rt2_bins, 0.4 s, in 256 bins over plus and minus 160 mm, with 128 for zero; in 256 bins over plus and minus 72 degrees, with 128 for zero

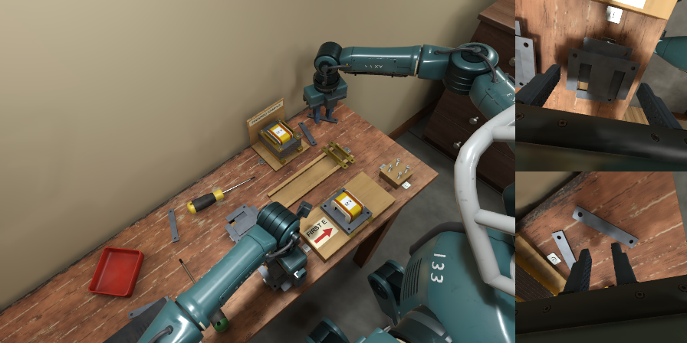R 592 -216 38, -1 1 -100, -30 -95 0, 28. L 332 163 50, -1 0 -100, -100 1 1, 104. Base. Camera 143 298 787, 47 -28 -84, -61 -78 -9

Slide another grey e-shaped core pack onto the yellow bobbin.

0 128 128 128 128 128 128 189 128 128 115 128 128 128 13 128 128 128
